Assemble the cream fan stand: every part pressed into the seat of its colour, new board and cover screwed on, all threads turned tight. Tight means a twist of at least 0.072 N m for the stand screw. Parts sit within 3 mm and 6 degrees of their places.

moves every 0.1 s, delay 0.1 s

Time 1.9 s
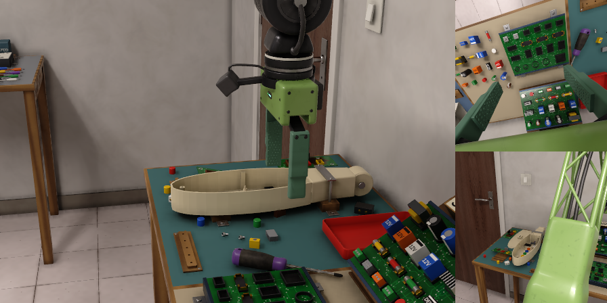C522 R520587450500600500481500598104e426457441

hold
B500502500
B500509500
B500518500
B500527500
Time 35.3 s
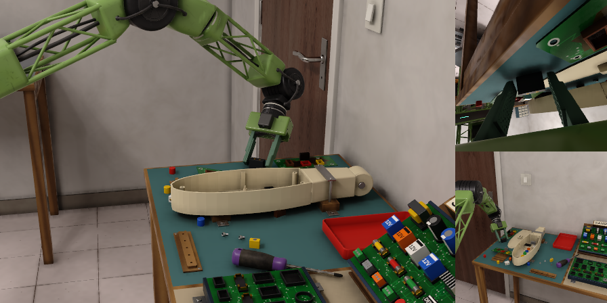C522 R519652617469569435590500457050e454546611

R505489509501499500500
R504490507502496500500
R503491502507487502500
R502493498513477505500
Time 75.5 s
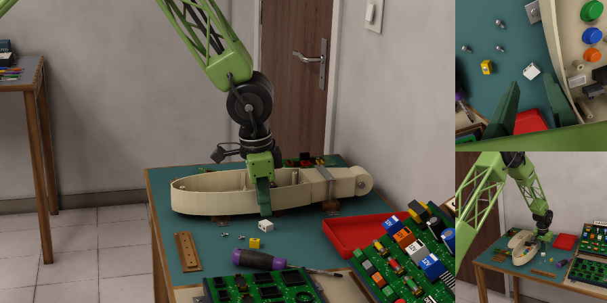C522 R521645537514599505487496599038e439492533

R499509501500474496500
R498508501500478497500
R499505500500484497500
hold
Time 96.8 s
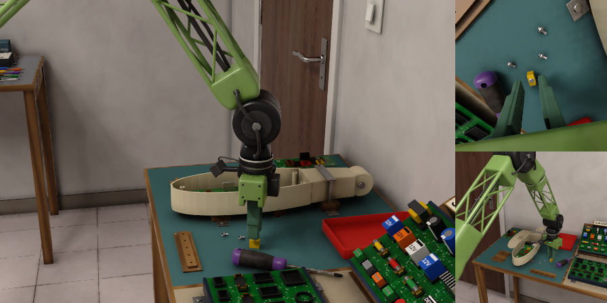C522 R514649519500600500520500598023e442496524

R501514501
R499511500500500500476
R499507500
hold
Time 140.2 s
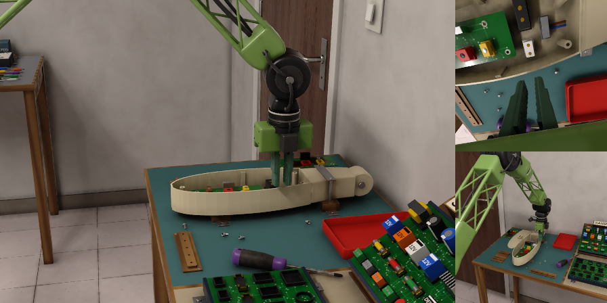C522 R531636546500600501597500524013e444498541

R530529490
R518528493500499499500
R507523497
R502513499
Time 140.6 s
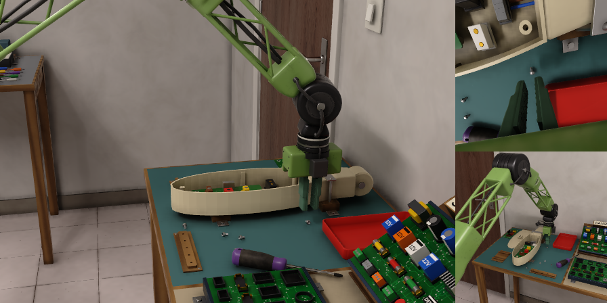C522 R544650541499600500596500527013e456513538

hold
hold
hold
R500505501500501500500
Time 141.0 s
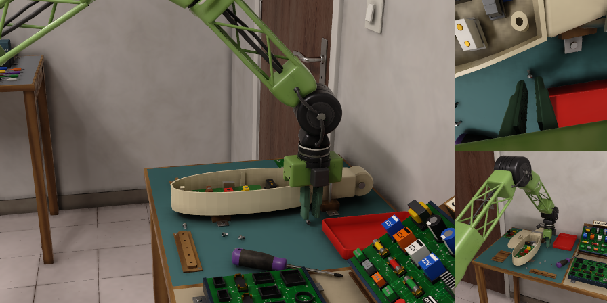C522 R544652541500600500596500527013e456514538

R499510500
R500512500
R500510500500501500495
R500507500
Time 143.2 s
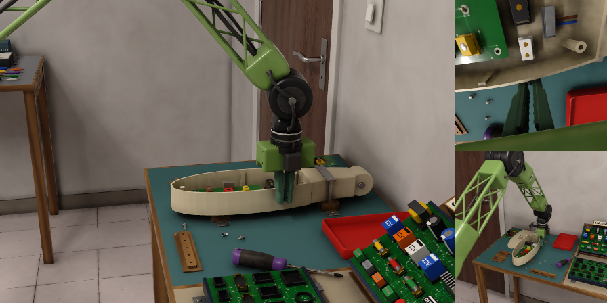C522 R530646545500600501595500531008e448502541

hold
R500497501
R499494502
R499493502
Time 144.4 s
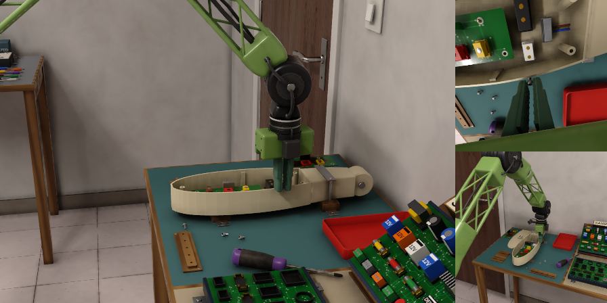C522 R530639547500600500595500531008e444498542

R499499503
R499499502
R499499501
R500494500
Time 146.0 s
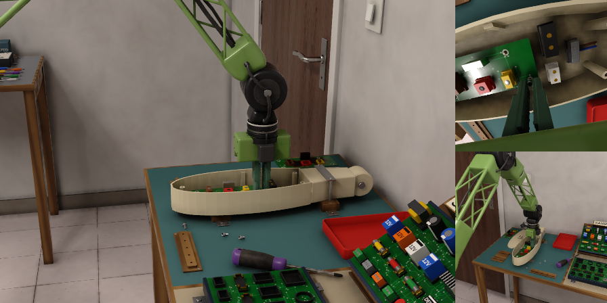C522 R519645555500600500598500519007e442496547

R500504500
R500505500
R500505499
hold
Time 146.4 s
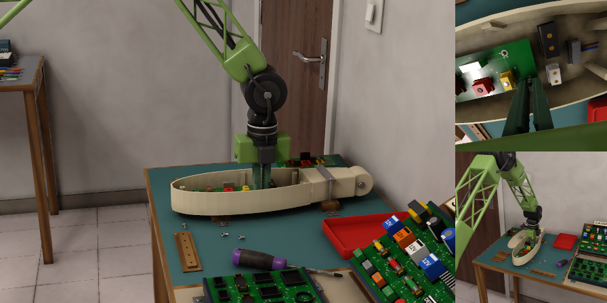C522 R519646555500600501598500519007e443496547

hold
R500503500
R500502500
hold
R501501500
R501501499
hold
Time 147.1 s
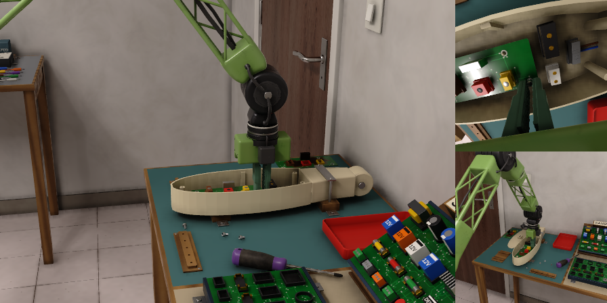C522 R519646555500600501598500519007e443496547

R499501499
hold
hold
R499501500
R500500501
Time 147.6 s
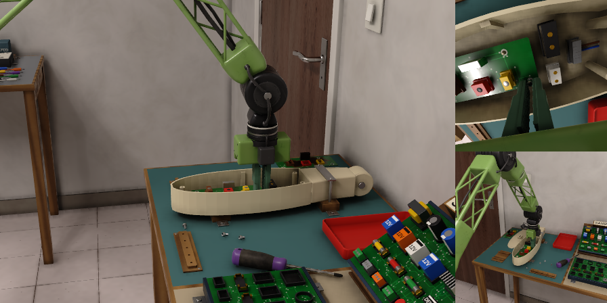C522 R519646555500600500598500519007e443496547

hold
hold
R501500500
R501502500
R500503500
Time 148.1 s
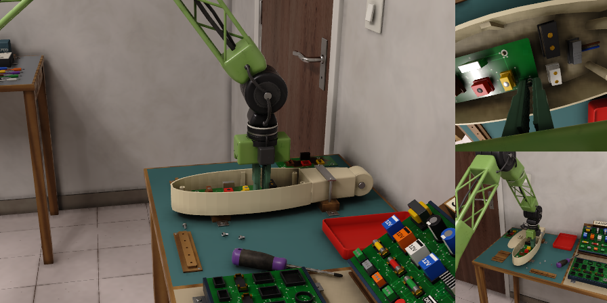C522 R519646555500600500598500519007e443496547

hold
hold
R501500500500500500504
hold
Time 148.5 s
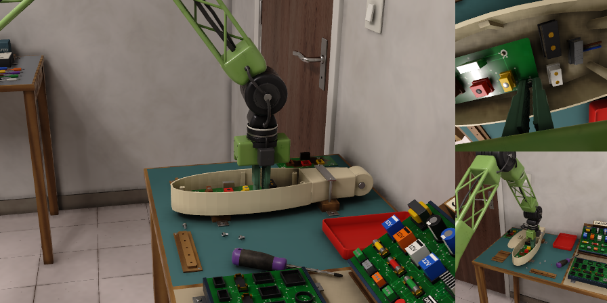C522 R519647555500600500598500519008e443497547

R500499500
hold
R499501502
R498502505
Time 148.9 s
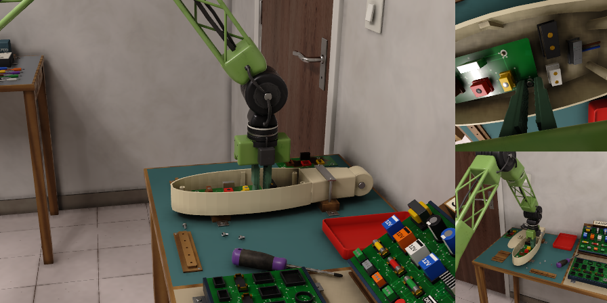C522 R519646555500600500598500519012e443497547

R495501508
R493500507
R496500496
R500500485
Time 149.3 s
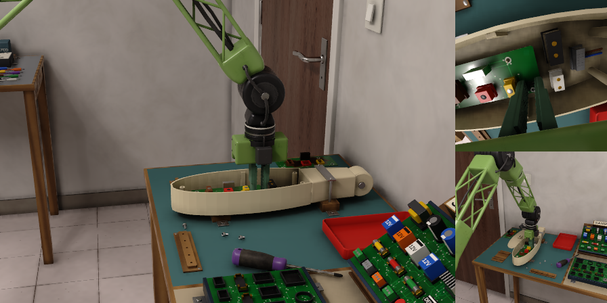C522 R518647558500600500598500519013e442496549

R505500486
R508500496
R505500511
R500501519
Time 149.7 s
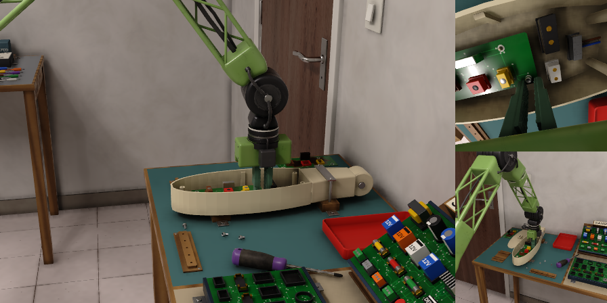C522 R520647554500600500598500520013e443497547

R495500515
R493500503
R495500489
R501500481
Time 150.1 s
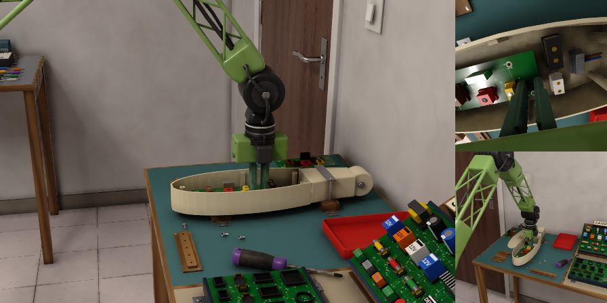C522 R518647559500600500598500520013e442496549

R505500486
R508500497
R505500510
R500500519
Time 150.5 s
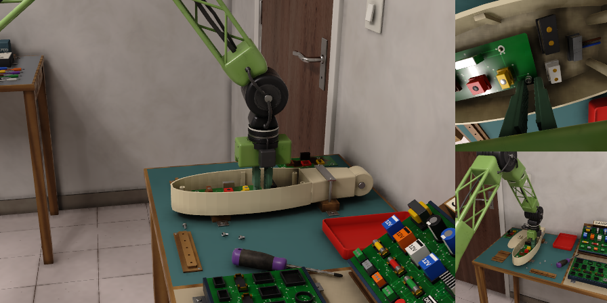C522 R520647554500600500598500520013e443497546

R495500515
R493500503
R496500489
R501500482
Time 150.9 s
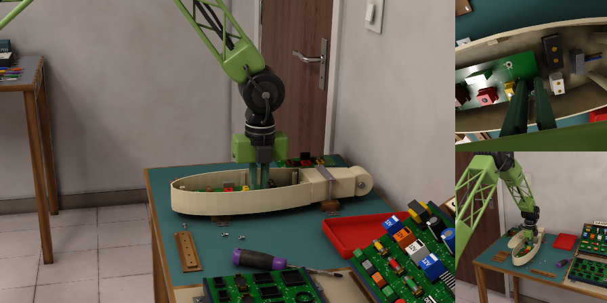C522 R518647559500600500598500520013e442496549

R505500486
R508500497
R505500510
R500500519
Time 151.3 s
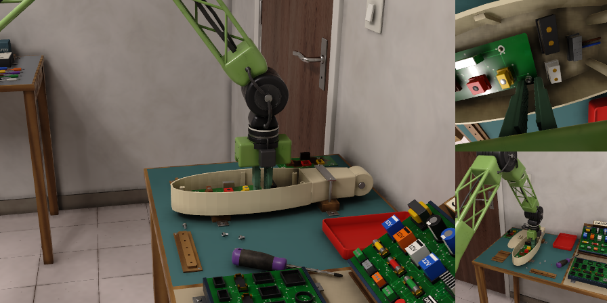C522 R520647554500600500598500520013e443497546

R495501515
R493500503
R496500489
R501500482
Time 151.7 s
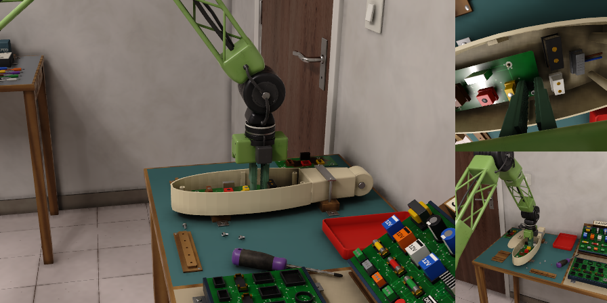C522 R518647558500600500598500520013e442496549

R505500486
R508500497
R505500510
R500500519
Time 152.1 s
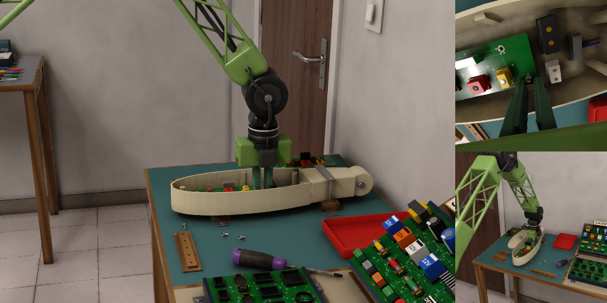C522 R520647554500600500598500519013e443497546

R495500515
R493500503
R496500489
R501500482
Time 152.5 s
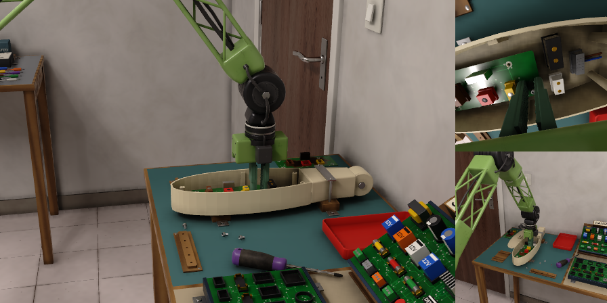C522 R518647559500600500598500520013e442496549

R505500486
R508500497
R505501511
R500501519
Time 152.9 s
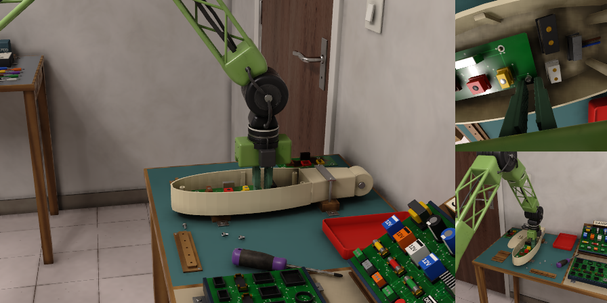C522 R520647554500600500598500520013e443497547

R495501515
R493501503
R495500489
R501500481
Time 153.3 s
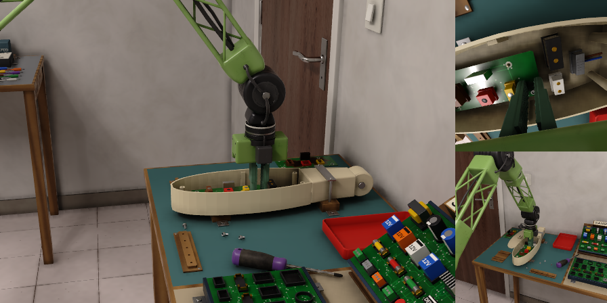C522 R518647559500600500598500520013e442496549

R505500486
R508500497
R505500511
R500500519
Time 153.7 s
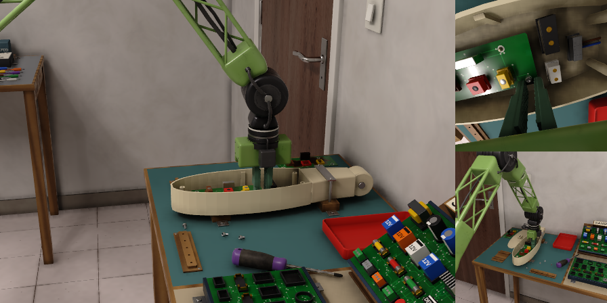C522 R520647554500600500598500519013e443497546

R495500515
R493500503
R495500489
R501500481
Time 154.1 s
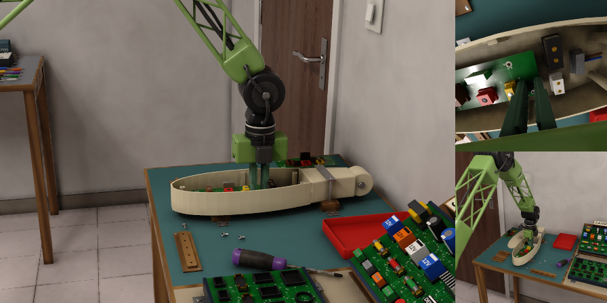C522 R518647559500600500598500520013e442496549

R506500485
R508500496
R505500510
R500500519
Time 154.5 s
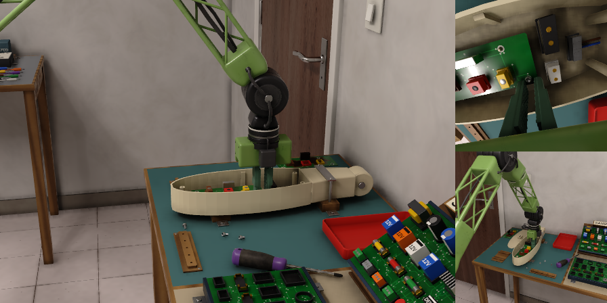C522 R520647554500600501598500520013e443497546

R495500515
R492500505
R495500490
R501500481
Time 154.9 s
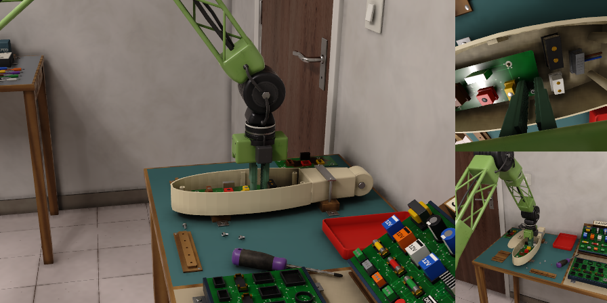C522 R518647559500600500598500520013e442496550

R505500485
R509500496
R505500511
R500500518
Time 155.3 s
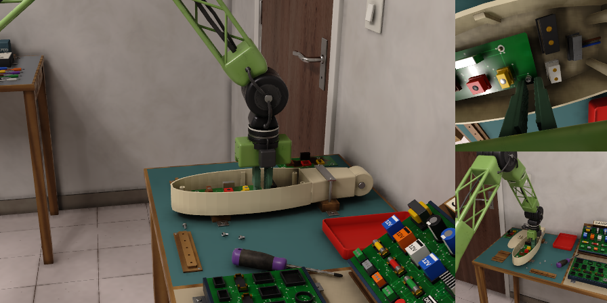C522 R520647554499600500598500520013e444497547

R500500510
R500500497
R500500494
hold
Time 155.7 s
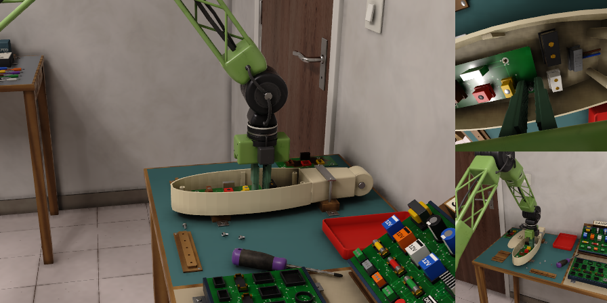C522 R519647557500600500598500519011e443497548

hold
R500500500500500500488
R500501500
hold
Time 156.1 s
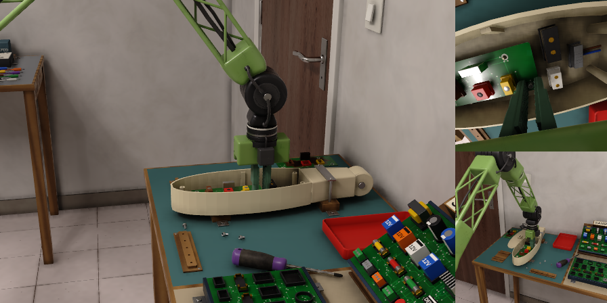C522 R519647556500600500598500519011e443497548

R500501500500503500500
R500500500500518500500
R500500500500533500500
R500500500500540500500
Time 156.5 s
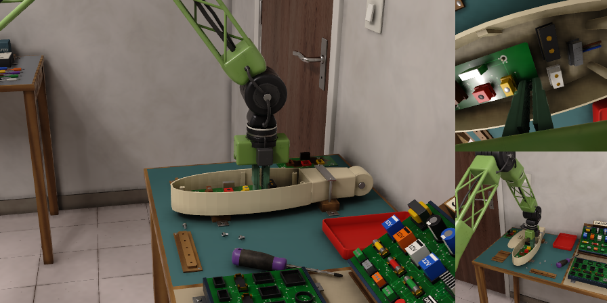C522 R519647556500600500600500508007e443497548

R500500500500541500500
R500500500500541500500
R500500500500542500500
R500500500500542500500
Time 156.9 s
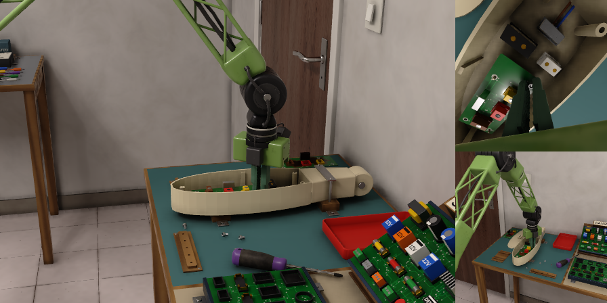C522 R519647556500600500586500449007e443497548

R500500500500538500500
R500500500500524500500
hold
hold
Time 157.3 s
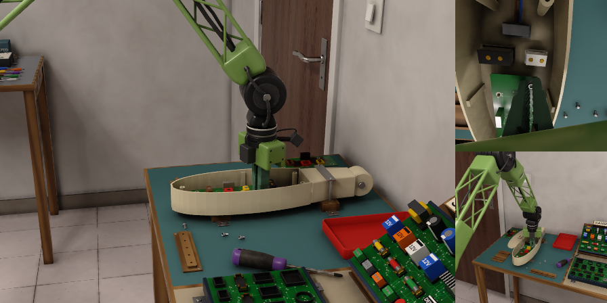C522 R519647556500600500549500413006e443497548

hold
R500500500500500500510
R500500500500500500506
hold
